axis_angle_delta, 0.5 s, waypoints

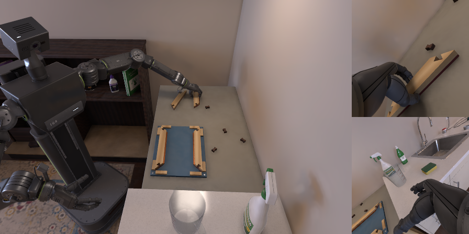R 544 -182 234, 16 88 -44, 92 -29 -25, 81, tips 13 -10 103, 18 89 104, 3 90 105, -11 90 102, -24 88 86. L 425 750 6, 9 25 -97, -84 -50 -20, 32, tips 13 -18 104, 20 -63 105, 6 -62 105, -8 -34 52, -17 -33 47. Base. Camera 988 -322 881, -42 62 -66, 83 56 -1

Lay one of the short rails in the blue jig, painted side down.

right position: 0.0 -0.1 0.0; rotation: 0.84 -0.44 -0.32 0.3
left position: 0.0 -0.2 2.2; rotation: 0.83 -0.18 -0.52 1.0; gripper: 1.7; thumb: 0.1 -1.7 -0.5; index: -0.1 1.0 -0.2; middle: 0.0 1.0 -0.3; ring: 0.0 0.0 -0.3; little: 0.0 0.0 -0.3
base: 0.0 0.0 0.0
